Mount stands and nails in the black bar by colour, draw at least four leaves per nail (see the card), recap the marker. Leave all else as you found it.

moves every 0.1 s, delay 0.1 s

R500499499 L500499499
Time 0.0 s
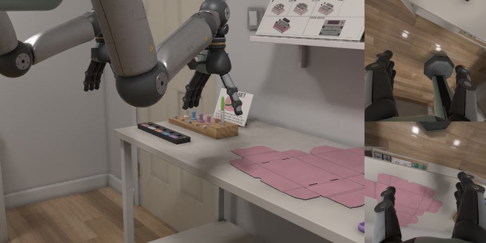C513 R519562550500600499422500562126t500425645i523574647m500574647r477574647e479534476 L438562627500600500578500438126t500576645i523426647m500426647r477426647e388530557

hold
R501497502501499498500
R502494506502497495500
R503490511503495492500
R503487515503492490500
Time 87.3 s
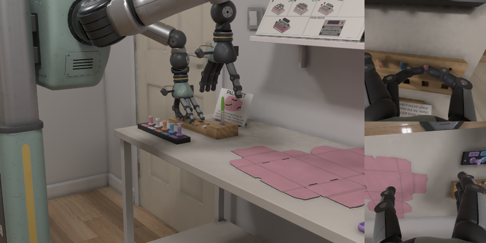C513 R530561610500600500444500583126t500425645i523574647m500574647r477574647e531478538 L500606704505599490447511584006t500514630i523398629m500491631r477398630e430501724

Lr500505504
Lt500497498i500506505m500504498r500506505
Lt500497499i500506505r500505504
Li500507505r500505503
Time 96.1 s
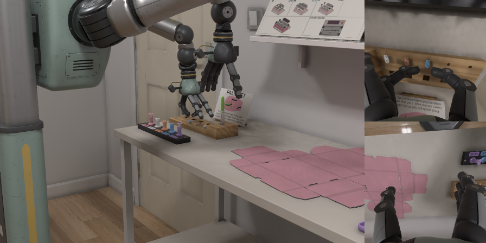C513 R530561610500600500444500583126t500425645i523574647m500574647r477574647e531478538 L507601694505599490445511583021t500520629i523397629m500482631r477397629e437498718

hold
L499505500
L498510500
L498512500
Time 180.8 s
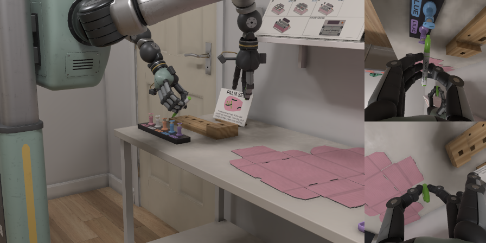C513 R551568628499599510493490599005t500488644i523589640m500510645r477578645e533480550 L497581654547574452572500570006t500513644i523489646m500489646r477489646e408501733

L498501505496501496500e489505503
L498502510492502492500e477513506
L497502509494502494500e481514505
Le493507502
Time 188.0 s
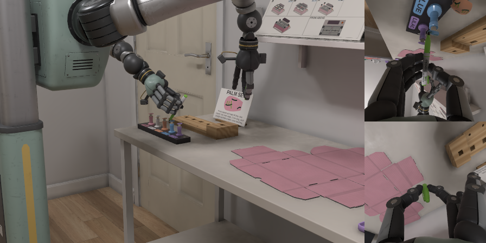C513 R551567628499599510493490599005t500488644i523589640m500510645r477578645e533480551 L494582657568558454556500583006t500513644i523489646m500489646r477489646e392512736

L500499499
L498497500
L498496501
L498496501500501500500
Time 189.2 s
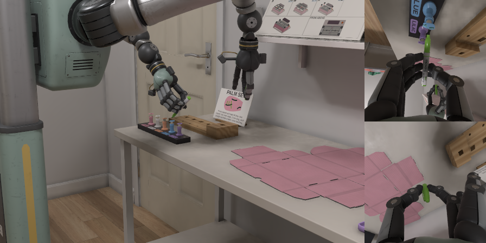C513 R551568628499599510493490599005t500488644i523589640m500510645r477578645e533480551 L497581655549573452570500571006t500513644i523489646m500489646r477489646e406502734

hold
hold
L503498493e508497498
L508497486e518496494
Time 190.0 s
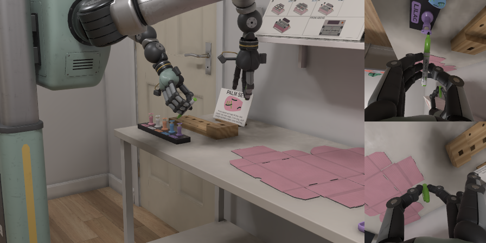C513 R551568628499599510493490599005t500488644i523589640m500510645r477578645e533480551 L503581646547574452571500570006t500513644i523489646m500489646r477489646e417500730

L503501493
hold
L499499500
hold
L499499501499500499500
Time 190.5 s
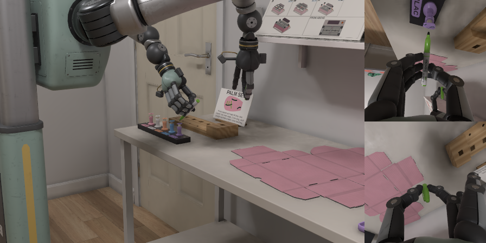C513 R551568628499599510493490599005t500488644i523589640m500510645r477578645e533480550 L504581644547574452571500570006t500513644i523489646m500489646r477489646e421501729

L499500507496497495500
L498501512493494492500
L498501510494495494500
hold
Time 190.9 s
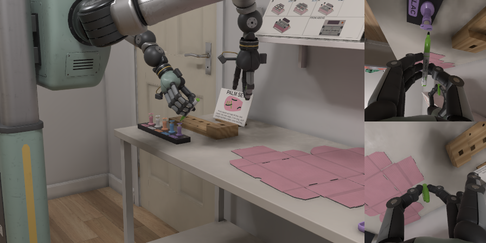C513 R551568628499599511493489599005t500488644i523589640m500510645r477578645e533480550 L505581646553569450568500573006t500513644i523489646m500489646r477489646e414505732

hold
hold
L499499499
hold
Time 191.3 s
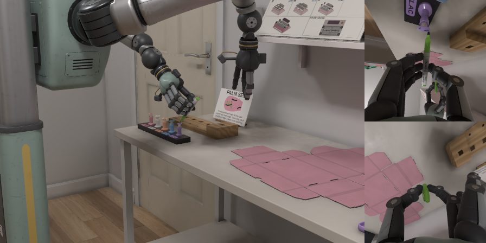C513 R551568628499599510493490599005t500488644i523589640m500510645r477578645e533480550 L505582647556566450567500574006t500513644i523489646m500489646r477489646e412507732

L498499500
L498499500
hold
hold
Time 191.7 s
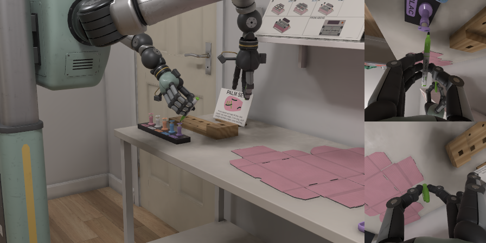C513 R551568628499599510493490599005t500488644i523589640m500510645r477578645e533480551 L504581647556566450567500574006t500513644i523489646m500489646r477489646e412507732

hold
L500501499
L501503498
L501503497
L501502497
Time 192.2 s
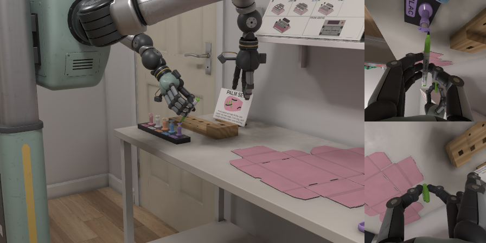C513 R551568628499599510493490599005t500488644i523589640m500510645r477578645e533480551 L505582647555566450567500574006t500513644i523489646m500489646r477489646e413507732

L501500498
L501500498
hold
L500499499
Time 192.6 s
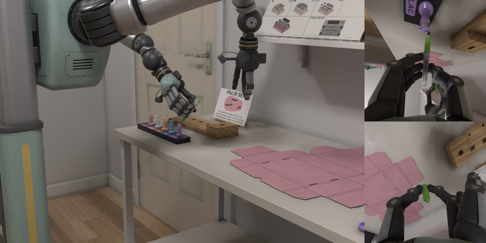C513 R551568628499599510493490599005t500488644i523589640m500510645r477578645e533480551 L505583646555566450567500574006t500513644i523489646m500489646r477489646e414508732

L499497501
L498496501
L497496501
L496497501
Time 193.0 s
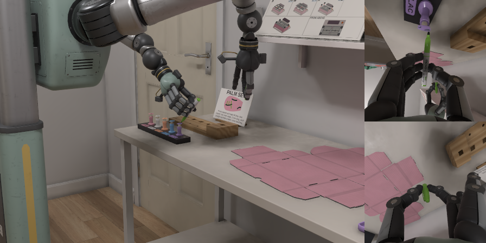C513 R551568628499599510493490599005t500488644i523589640m500510645r477578645e533480551 L505582647555566450567500574006t500513644i523489646m500489646r477489646e414507732

L496499500
L497501499e502497500
L500503497e505499498
L501502497
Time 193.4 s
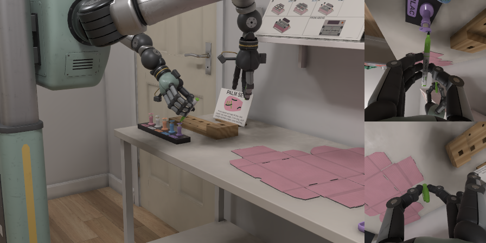C513 R551567628499599510493490599005t500488644i523589640m500510645r477578645e533480550 L504582647556566450567500574006t500513644i523489646m500489646r477489646e413507732

L501501498
L501500498
hold
L499499499
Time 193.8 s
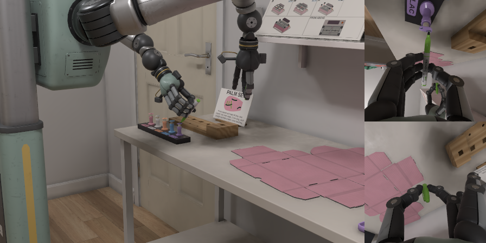C513 R551568628499599510493490599005t500488644i523589640m500510645r477578645e533480551 L505583646555566450567500574006t500513644i523489646m500489646r477489646e414507732

L498497501
L498496501
L497496501
L496497500
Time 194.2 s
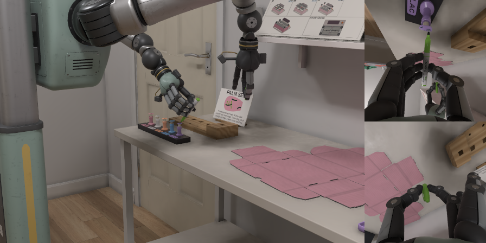C513 R551568628499599510493490599005t500488644i523589640m500510645r477578645e533480551 L505582646555566450567500574006t500513644i523489646m500489646r477489646e414507732

L495499499
L498502498
L501503498
L502502498
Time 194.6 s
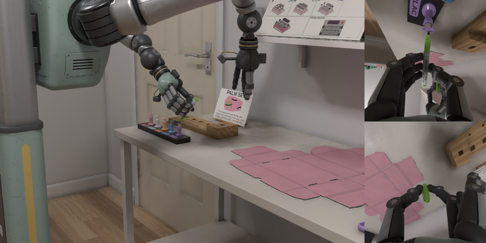C513 R551568628499599510493490599005t500488644i523589640m500510645r477578645e533480550 L504582646555566450567500574006t500513644i523489646m500489646r477489646e413507732

hold
L501500499
hold
L499499499
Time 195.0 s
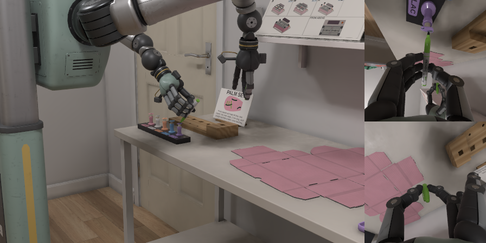C513 R551568628499599510493490599005t500488644i523589640m500510645r477578645e533480551 L504583646555566450567500574006t500513644i523489646m500489646r477489646e414507732

L498498500
L497496501
L496495501500499499500
L494496502498496497500
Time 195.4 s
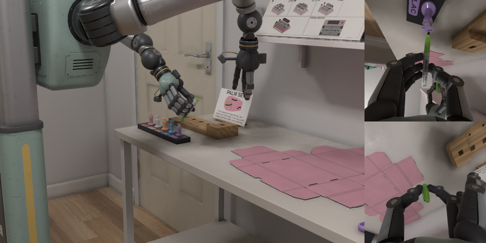C513 R551568628499599510493490599005t500488644i523589640m500510645r477578645e533480551 L504582646556566450567500574006t500513644i523489646m500489646r477489646e414507732

L492497502496493495500
L490498503495492494500
L490498503495492494500
L494498502497495496500
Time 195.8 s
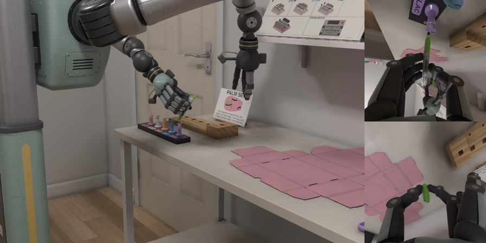C513 R551568628499599510493490599005t500488644i523589640m500510645r477578645e533480550 L501581647563561452560500580006t500513644i523489646m500489646r477489646e407511734

hold
hold
L499500499
L499500499
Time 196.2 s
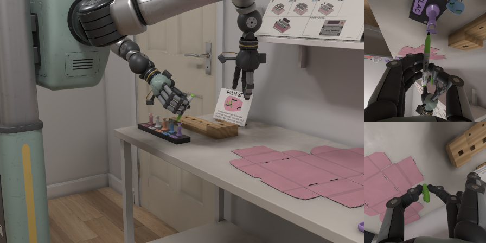C513 R551568628499599510493490599005t500488644i523589640m500510645r477578645e533480551 L500580648568557453557500582006t500513644i523489646m500489646r477489646e403513735

L499500499
L501501499
L502502498
L502503497
L502501498
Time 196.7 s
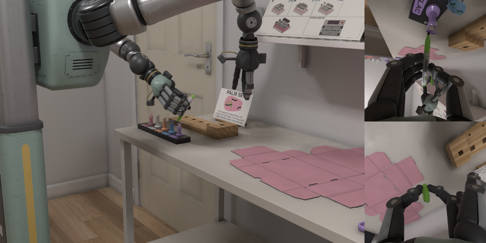C513 R551568628499599510493490599005t500488644i523589640m500510645r477578645e533480551 L501581647568557453557501582006t500513644i523489646m500489646r477489646e404514734

L502499499
L502499498
hold
L499499499
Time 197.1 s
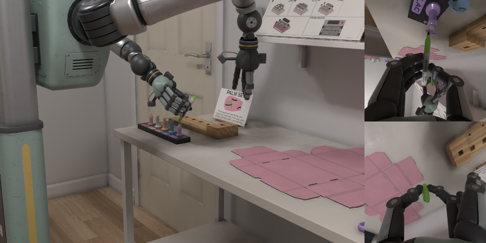C513 R551568628499599510493490599005t500488644i523589640m500510645r477578645e533480551 L502582647567557453557501582006t500513644i523489646m500489646r477489646e405514734

L498497500
L497496501
L497497501
L496499500
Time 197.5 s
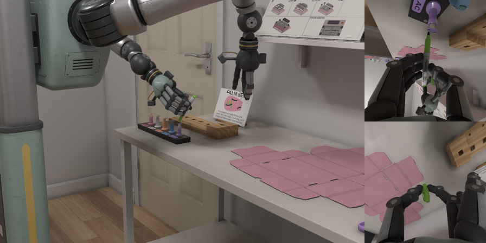C513 R551568628499599510493490599005t500488644i523589640m500510645r477578645e533480551 L502581647568557453557500582006t500513644i523489646m500489646r477489646e405514734

L496500499
L498502498
L501503497
L502502497
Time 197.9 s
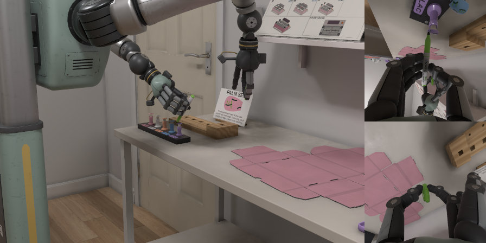C513 R551568628499599510493490599005t500488644i523589640m500510645r477578645e533480551 L501581647568557453557500582006t500513644i523489646m500489646r477489646e404514734

L502500498
L501500498
L501500498
L499499499
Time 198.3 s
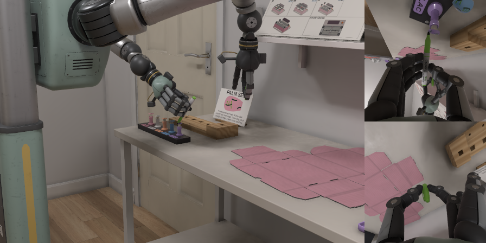C513 R551568628499599510493490599005t500488644i523589640m500510645r477578645e533480551 L502582646567557453557501582006t500513644i523489646m500489646r477489646e405515734

L498497501
L497496502e499495500
L497496501501500500500
L501497499503503503500
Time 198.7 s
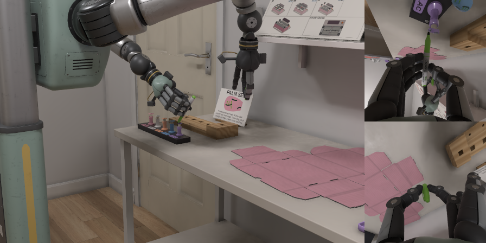C513 R551568628499599510493490599005t500488644i523589640m500510645r477578645e533480551 L501581646567557453557501582006t500513644i523489646m500489646r477489646e405514734

L504499496505507506500
L506499496506508507500i500519491m500520490r500519491
L506499496507508508500
L505499496507509508500
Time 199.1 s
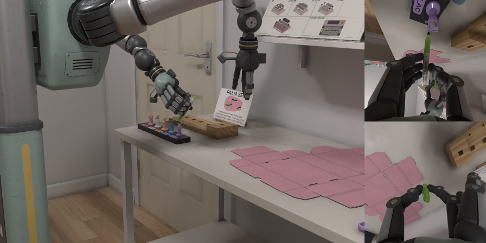C513 R551568628499599510493490599005t500488644i523589640m500510645r477578645e533480551 L502581645560564452563499578006t500513644i523489646m500489646r477489646e411508733

L504499496506508508500
L501499498504505505500
hold
hold
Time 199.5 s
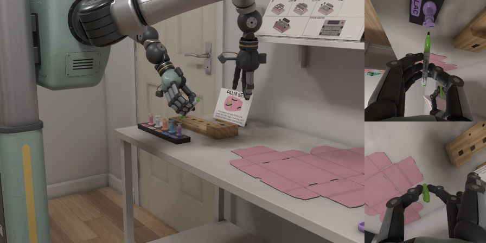C513 R551568628499599510493490599005t500488644i523589640m500510645r477578645e533480551 L504581644547574452571500570006t500513644i523489646m500489646r477489646e420501729

hold
L494496507
L489494515
L484494523e473495510
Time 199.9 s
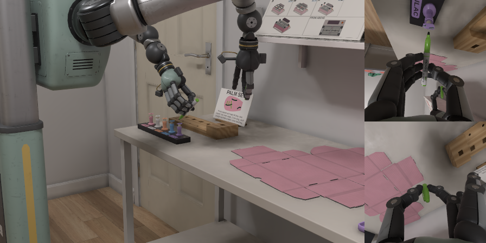C513 R551568628499599510493490599005t500488644i523589640m500510645r477578645e533480550 L503580645547574452571500570006t500513644i523489646m500489646r477489646e419501730

L480495527e467497511
L478497530e464499510
L478499530e465498508
L479500529
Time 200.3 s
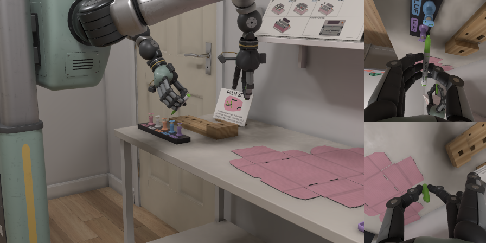C513 R551568628499599510493490599005t500488644i523589640m500510645r477578645e533480550 L496579657547574452571500570006t500513644i523489646m500489646r477489646e405499734

L480501528
L482503525
L485504521500500500500
L488505517
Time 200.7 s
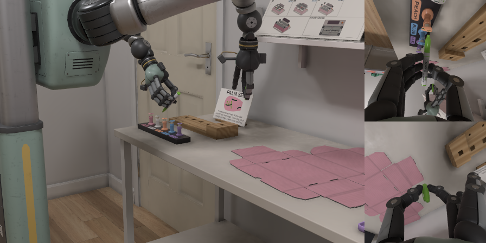C513 R551568628499599510493490599005t500488644i523589640m500510645r477578645e533480551 L487579669547574452571500570006t500513644i523489646m500489646r477489646e390500737

L490505513
L494502507
L498500502
hold
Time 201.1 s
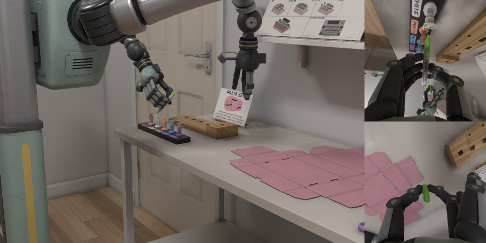C513 R551568628499599510493490599005t500488644i523589640m500510645r477578645e533480551 L483581675547574452571500570006t500513644i523489646m500489646r477489646e383501737

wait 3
L500499499
hold
L500500499
L500500499
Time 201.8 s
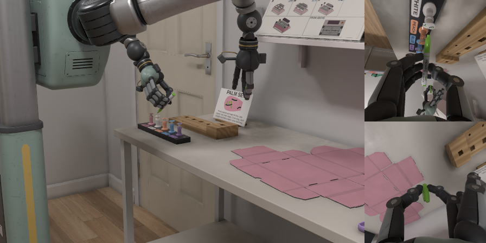C513 R551568628499599510493490599005t500488644i523589640m500510645r477578645e533480551 L484581675547574452571500570006t500513644i523489646m500489646r477489646e384501737

hold
hold
L495500500496506497500
L491500502493510494500
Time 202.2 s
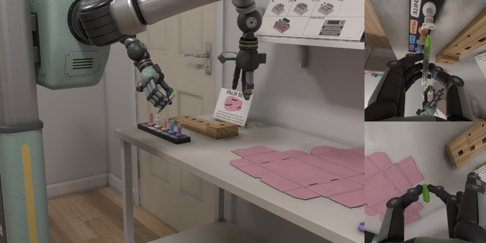C513 R551568628499599510493490599005t500488644i523589640m500510645r477578645e533480551 L484581675547574451572500569006t500513644i523489646m500489646r477489646e384501737

L492500502495507495500
hold
L499500498500501500500
hold
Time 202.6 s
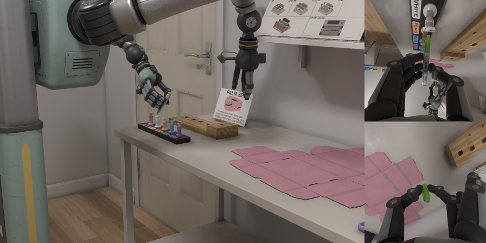C513 R551567628499599510493490599005t500488644i523589640m500510645r477578645e533480551 L481582676547568443578500563006t500513644i523489646m500489646r477489646e379504737

hold
hold
L499500499
L500502498
L501504497
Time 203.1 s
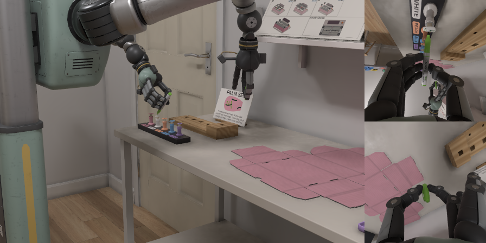C513 R551568628499599510493490599005t500488644i523589640m500510645r477578645e533480551 L482582676546568443578500563006t500513644i523489646m500489646r477489646e380504737

L501503496
L501501497
L501500498
L501500498
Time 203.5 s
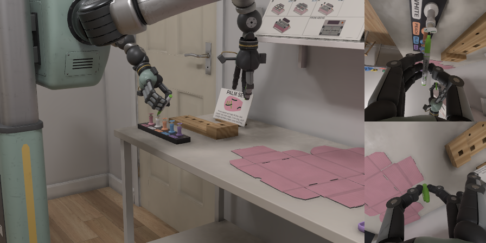C513 R551568628499599510493490599005t500488644i523589640m500510645r477578645e533480551 L482583675546568443578500563006t500513644i523490646m500489646r477489646e381504737

L500499499
L499497500
L498496501
L498495501500499500500
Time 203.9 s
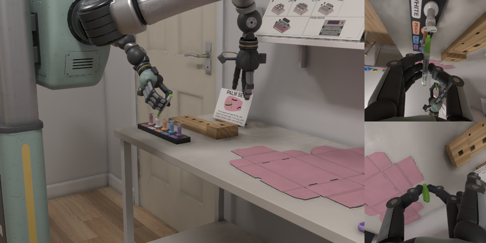C513 R551568628499599510493490599005t500488644i523589640m500510645r477578645e533480551 L482583674546568443578500563006t500513644i523489646m500489646r477489646e381504737

L502495500503495503500
L505496499506491506500e514487500
L504497499505493504500e512490499
L501498499
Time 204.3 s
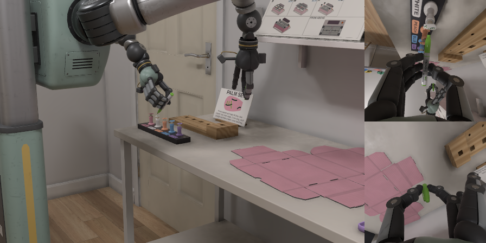C513 R551567628499599510493490599005t500488644i523589640m500510645r477578645e533480551 L483581675547572449573501568006t500513644i523489646m500489646r477489646e383502737

hold
hold
hold
hold
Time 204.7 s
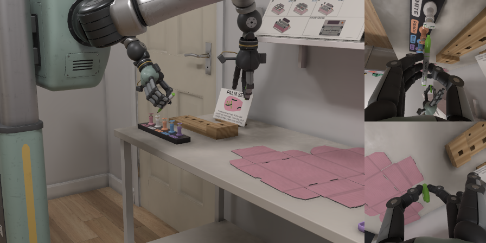C513 R551567628499599510493490599005t500488644i523589640m500510645r477578645e533480550 L484581675547574452572500570006t500513644i523489646m500489646r477489646e383501737

L500488499
L501476499499499501500
L504473498494495504500
L508476497488490508500
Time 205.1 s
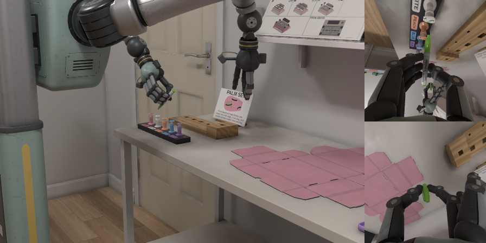C513 R551568628499599510493490599005t500488644i523589640m500510645r477578645e533480551 L484578675547574452571500570006t500513644i523489646m500489646r477489646e382499737

L512486497482486511500
L515496496479483513500
L515500496477482514500
L515500496477482514500e510511501
